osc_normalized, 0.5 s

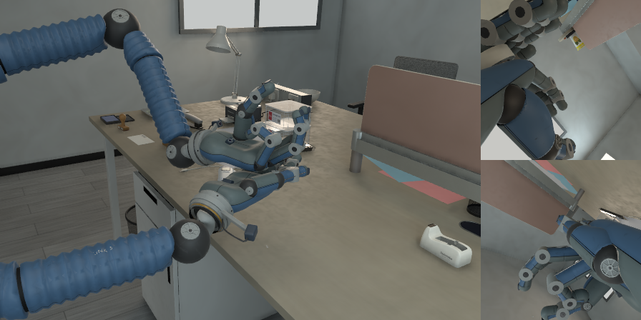R 834 334 350, 17 49 85, 25 82 -52, 46, tips 92 165 119, 46 229 154, 8 246 162, -30 231 155. L 855 332 401, 47 -22 85, -82 25 52, 64, tips 26 -30 198, 42 -120 200, 11 -120 200, -18 -65 107. Camera 968 -557 625, -21 91 -37, 97 23 2

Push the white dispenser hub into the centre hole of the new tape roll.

[0.003, 0.005, 0.004, 0.028, 0.003, -0.009, 0.43, 0.000, 0.000, 0.000, 0.000, 0.000, 0.000, 0.000, 0.000, 0.000, 0.000, 0.000, 0.000, 0.000, -0.004, 0.001, -0.041, -0.001, 0.007, 0.17, 0.000, 0.000, 0.000, 0.000, 0.000, 0.000, 0.000, 0.000, 0.000, 0.000, 0.000, 0.000]
